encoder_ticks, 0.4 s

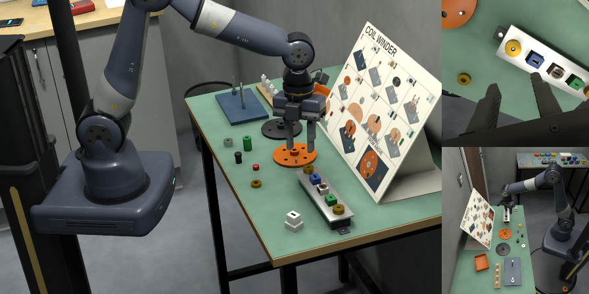R joints -7 32 84 -7 66 115, 511 31 121, -1 -11 -99, 96 -27 2, 40. Torso joints 494. Base. Camera 694 -1389 968, -22 84 -50, 98 19 -10
1970,2408,3002,1973,2798,3362,40,494,0,0,2048

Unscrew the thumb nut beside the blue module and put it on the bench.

1993,2474,2988,2044,2726,3578,40,494,0,0,2048
